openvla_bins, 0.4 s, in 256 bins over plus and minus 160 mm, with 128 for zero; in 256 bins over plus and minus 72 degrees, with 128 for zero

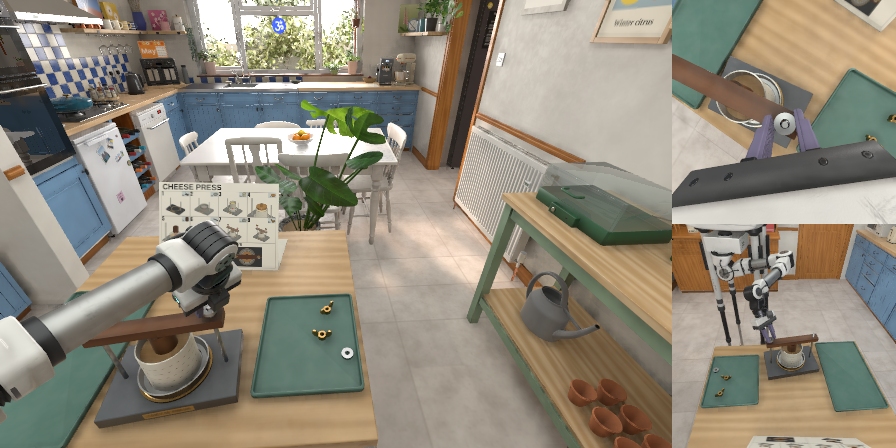R -266 170 613, -33 60 73, 66 -40 63, 28. Base. Camera 690, 0 -85 -53

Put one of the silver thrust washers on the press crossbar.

128 134 132 128 128 128 1 128 128 128
